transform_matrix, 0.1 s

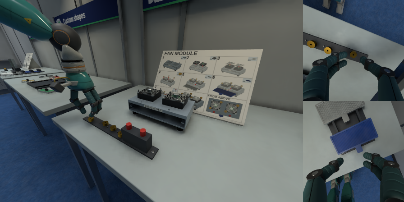R 367 -337 194, 25 -9 -96, -36 -93 -1, 47, tips 0 -33 145, 12 31 146, -12 31 146. L 342 428 52, 1 1 -100, -30 95 0, 30, tips 0 24 146, 12 -23 146, -12 -23 146. Base. Head 32 25. Camera 186 49 249, 77 48 -42, 53 -85 0
right matrix: 0.898 -0.362 0.249 0.367 -0.352 -0.932 -0.086 -0.337 0.263 -0.010 -0.965 0.194; gripper: 0.047; thumb: 0.000 -0.033 0.145; index: 0.012 0.031 0.146; middle: -0.012 0.031 0.146
left matrix: -0.954 -0.301 0.011 0.342 -0.301 0.954 0.007 0.428 -0.012 0.003 -1.000 0.052; gripper: 0.030; thumb: 0.000 0.024 0.146; index: 0.012 -0.023 0.146; middle: -0.012 -0.023 0.146
base: 0.000 0.000 0.000
head: 0.555 0.436

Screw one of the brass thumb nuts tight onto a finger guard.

right gripper: 0.048; index: 0.012 0.032 0.146; middle: -0.012 0.032 0.146
left matrix: -0.967 -0.256 0.006 0.342 -0.256 0.967 0.003 0.428 -0.006 0.001 -1.000 0.041; gripper: 0.031; index: 0.012 -0.023 0.147; middle: -0.012 -0.024 0.147
head: 0.554 0.436
